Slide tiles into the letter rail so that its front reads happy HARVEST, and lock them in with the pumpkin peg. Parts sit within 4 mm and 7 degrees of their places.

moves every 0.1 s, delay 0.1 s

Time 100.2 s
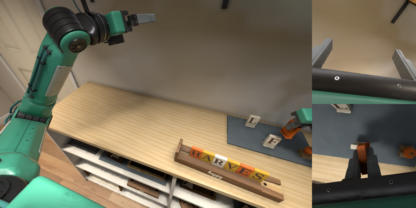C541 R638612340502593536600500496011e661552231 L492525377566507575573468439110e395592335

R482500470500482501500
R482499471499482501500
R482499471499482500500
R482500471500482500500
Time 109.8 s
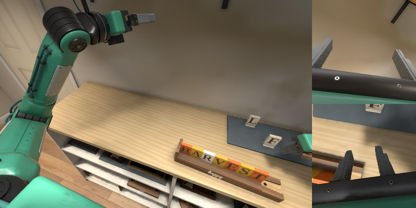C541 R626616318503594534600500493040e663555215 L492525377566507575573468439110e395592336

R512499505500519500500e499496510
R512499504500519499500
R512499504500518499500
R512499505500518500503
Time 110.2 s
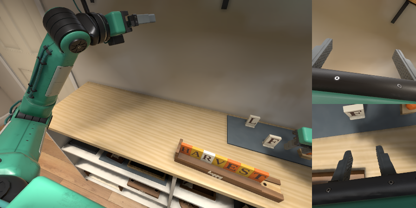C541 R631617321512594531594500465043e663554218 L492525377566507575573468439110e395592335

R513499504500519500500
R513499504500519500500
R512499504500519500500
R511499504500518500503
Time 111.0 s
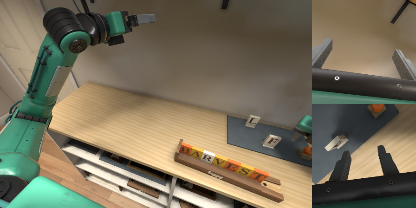C541 R643617325526595519559499419049e661554227 L492525377566507575573468439110e395592335

R512499503500518500500
R511500503500519500500
R511500504500519500500
R511499504500518500500
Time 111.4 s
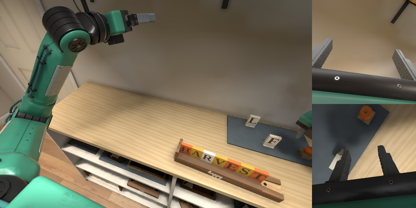C541 R648617327530595510534500406049e660553232 L492525377566507575573468439110e395592336

R511499503500518500500
R511500503500519500500
R511500503500519500500
R511500504500518499500
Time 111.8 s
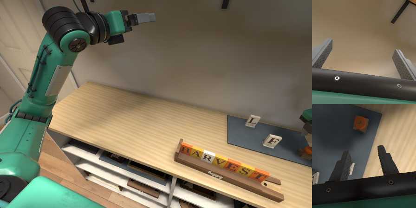C541 R653617329531595501505500400049e659553237 L492525377566507575573468439110e395592335

R512500504500518499500
R512501504501518500500
R515504504501518500500e495501515
R516508504500516500500e495501513
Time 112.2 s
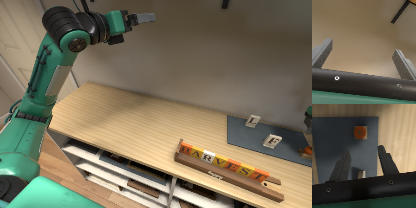C541 R659618331530595493477500403049e658554242 L492525377566507575573468439110e395592335

R512512502500510500500
R507515498500505500500
R503510497
R501502498
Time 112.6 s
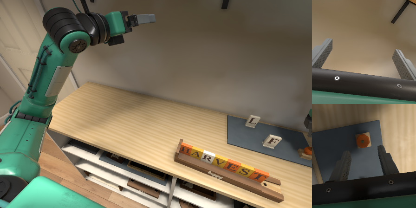C541 R664624331529595488464499407049e656556246 L492525377566507575573468439110e395592335

hold
hold
hold
hold
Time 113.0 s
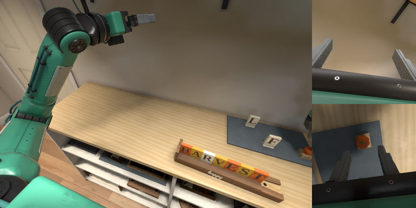C541 R664624331529595489464500407049e657556245 L492525377566507575573468439110e395592335

R502508499
R504517499
R506521499
R506520499
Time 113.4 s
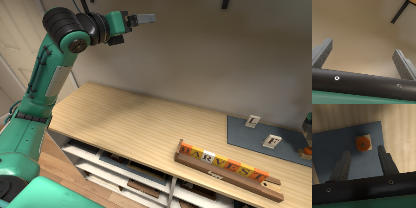C541 R665629331529595489464500407049e656558246 L492525377566507575573468439110e395592335

R505517498
R504513497
R503510497
R502508498
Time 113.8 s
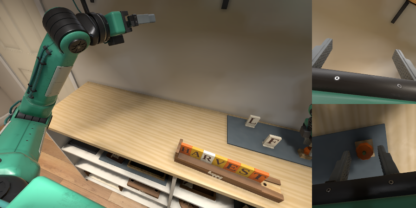C541 R668637331529595489464500407049e656561246 L492525377566507575573468439110e395592335

hold
hold
R499499499501499500460
R499499499501499500460
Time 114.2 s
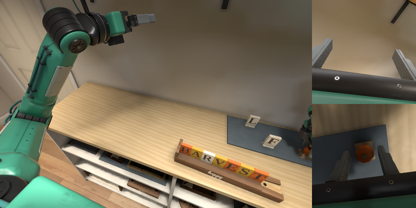C541 R668639331529595489464500407049e656563246 L492525377566507575573468439110e395592335

R500499499500500500460
R500499499500501500469
hold
hold
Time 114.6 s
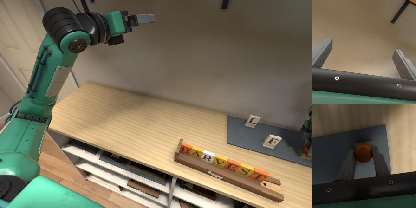C541 R668639331529595489464500407030e656563246 L492525377566507575573468439110e395592335

hold
R499494500
R499488500
R500486499
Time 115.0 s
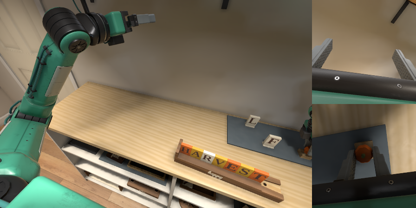C541 R668637331529595489464500407030e656562246 L492525377566507575573468439110e395592335

R499485498
R495482496
R489478491
R477480482e504489488
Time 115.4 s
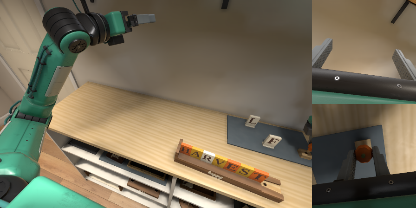C541 R667630330529595489464500407030e657560244 L492525377566507575573468439110e395592335

R466486474
R461490470
R460494468499501500500
R459497468499502500500
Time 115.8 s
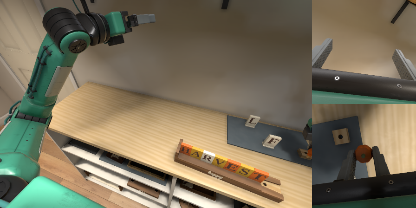C541 R652625319529595490464501407030e660556236 L492525377566507575572468439110e395592335

R459498468
R459499468e502498491
R459500468500501501500
R459500469500502501500
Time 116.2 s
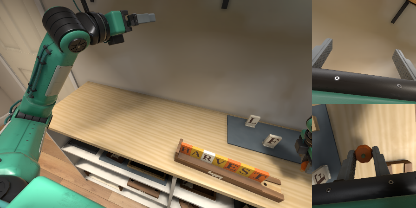C541 R634623305529595489463501407030e661555230 L492525377566507575573468439110e395592336

R459500469499502500500
R459501468499502500500
R459501468
R461502470e498500510
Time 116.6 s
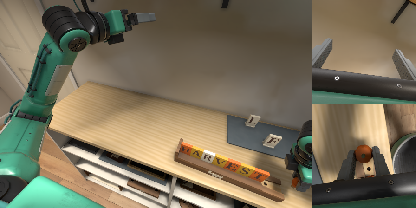C541 R618624294529595488460501408030e661556229 L492525377566507575573468439110e396592336

R465504473
R476507481
R487509489
R494505495
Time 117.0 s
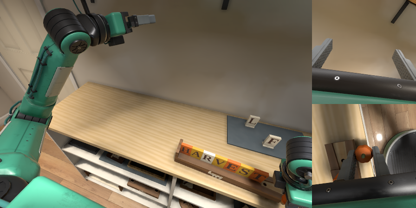C541 R604627282529595488460501408030e661558233 L492526377566507575572468439110e395593335

R498501498
hold
hold
R502501507500501500500
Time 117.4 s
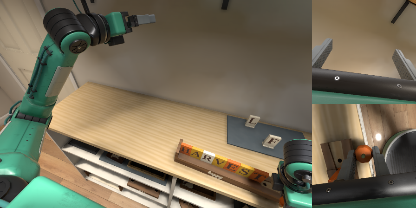C541 R603628282529595488460500408030e660559234 L492526377566507575573468439110e395592335

R505502516
R506502522
R506502523
R505502521501500501500
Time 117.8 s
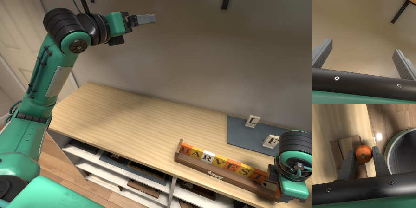C541 R605629289528595487459500409030e660560237 L492526377566507575573468439110e395592335

R504502518e497498509
R503502514
R501502511500500500500
R498503508
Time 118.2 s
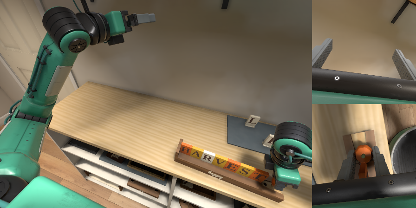C541 R607630297527595487459500409030e658559241 L492525377566507575573468439110e395592335

R496504505
R496505503
R497505501
R498504500
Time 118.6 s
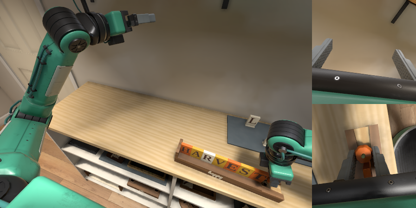C541 R605632300527595487459500409030e657560245 L492525377566507575573468439110e395592335

R499504499
hold
hold
hold
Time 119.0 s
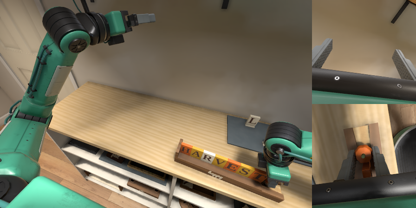C541 R605634300527595487459500409030e657561245 L492525377566507575573468439110e395592335

R500500499
R500502499
R500504499
R499505499
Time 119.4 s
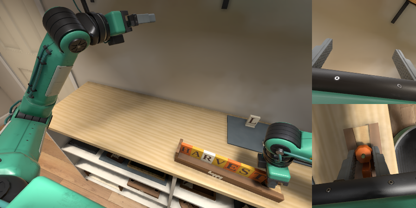C541 R605634300527595487459500409030e657561245 L492525377566507575573468439110e395592335

R499505499
R499504499
R500504499
R500504499
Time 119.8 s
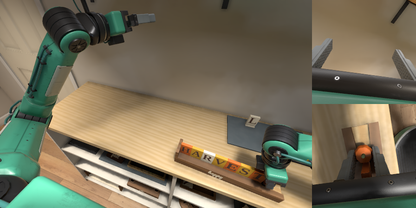C541 R605637300527595487459500409030e657562246 L492525377566507575573468439110e395592335

R500504499
R499504500
R499504499
R500499499
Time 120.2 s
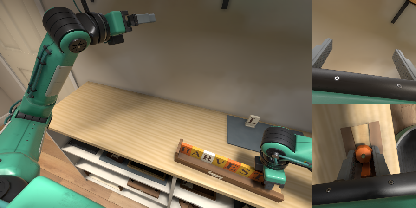C541 R605639300528595487459500409030e656563246 L492525377566507575573468439110e395592335

hold
hold
hold
hold
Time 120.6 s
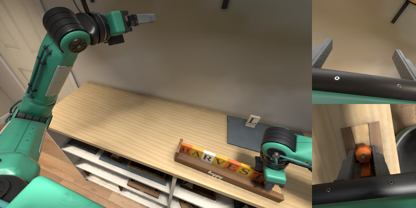C541 R605639300527595487459500409030e657563246 L492525377566507575573468439110e395592335

hold
R500499499500500500526
hold
hold
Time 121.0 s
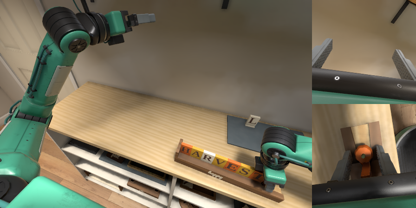C541 R605639300527595487459500409054e657563246 L492525377566507575573468439110e395592335

hold
hold
R499494499
R499486499
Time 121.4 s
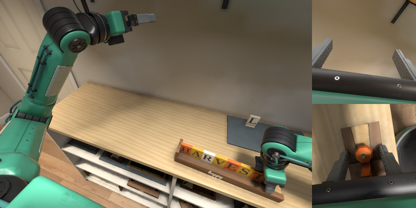C541 R605638300527595487459500409056e657563246 L492525377566507575573468439110e395592335

R500474499
R500462499500500500511
R499455497
R498453494500501500524e499478497
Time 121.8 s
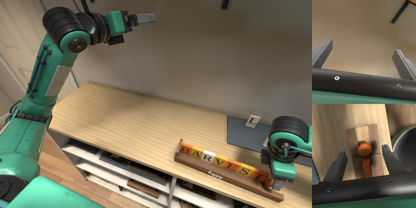C541 R605625300527595488459500409067e657559244 L492525377566507575573468439110e395592335

R495453489
R492455482499500499520e500471493
R490461476e499465491
R488468472500500500500e497463488
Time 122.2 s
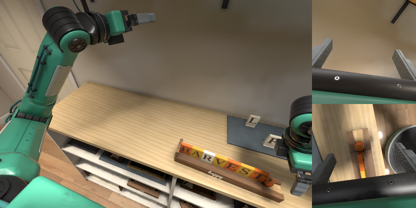C541 R602605294528595487459500409107e657548241 L492525377566507575573468439110e395592335

R489477474e496467488
R492485480e496475491
R496493489e496485496
R499497496
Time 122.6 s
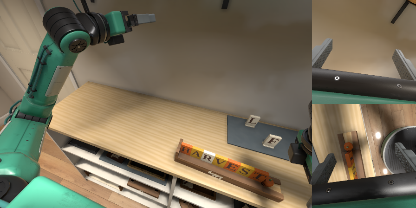C541 R598596284528595488459500409107e656534236 L492525377566507575572468439110e396592336

hold
hold
R499500498
hold
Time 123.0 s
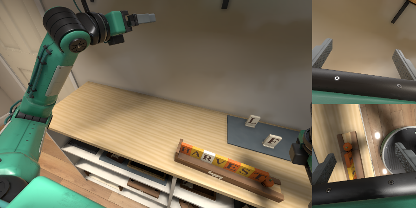C541 R598596284528595487459500409107e656532235 L492525377566507575573468439110e395592335

hold
hold
hold
hold
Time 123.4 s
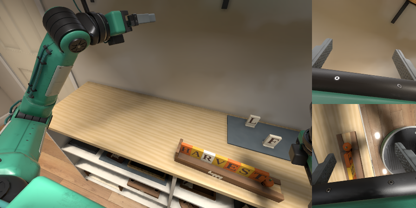C541 R597596284528595487459500409107e656532235 L492525377566507575573468439110e395592335

hold
hold
hold
hold
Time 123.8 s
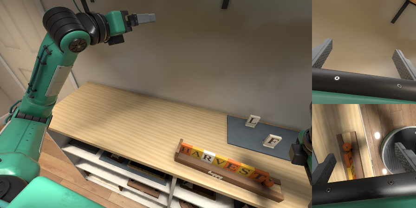C541 R597596284527595487459500409107e656532235 L492525377566507575573468439110e395592335

hold
hold
hold
hold
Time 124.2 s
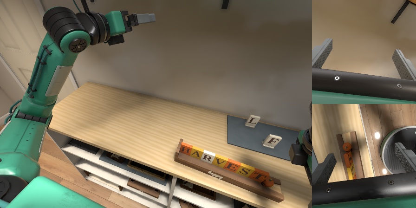C541 R597596284527595487459500409107e656532235 L492525377566507575573468439110e395592335

done
